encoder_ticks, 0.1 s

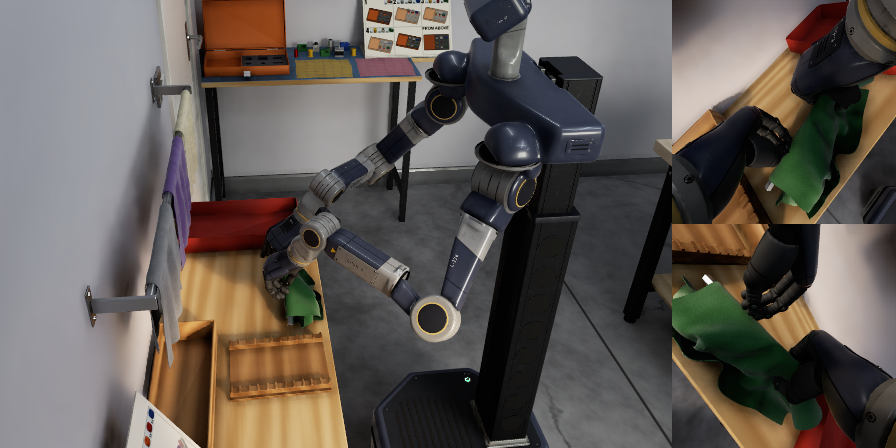R joints 28 41 -78 94 14 -76 31, 510 -55 49, 4 -19 -98, 93 36 -3, 0, tips 17 33 122, 19 50 125, 4 45 125, -12 55 120, -27 88 110. L joints 35 41 -70 92 38 -70 22, 510 55 64, -13 -13 -98, -92 39 7, 0, tips 17 -52 120, 22 -60 125, 5 -46 123, -13 -50 122, -28 -53 109. Torso joints 594. Base. Camera 557 1322 1057, -11 -83 -54, -99 12 1
2367,2517,1166,3118,2202,1178,2397,0,17,33,122,19,50,125,4,45,125,-12,55,120,-27,88,110,2450,2518,1249,3094,2475,1249,2296,0,17,-52,120,22,-60,125,5,-46,123,-13,-50,122,-28,-53,109,594,0,0,2048

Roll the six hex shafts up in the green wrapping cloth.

2368,2518,1171,3119,2212,1178,2394,0,18,54,114,20,34,118,5,39,120,-12,56,120,-27,88,109,2452,2516,1248,3100,2472,1248,2298,0,19,-71,110,20,-46,120,5,-41,121,-13,-50,122,-28,-53,109,594,0,0,2048
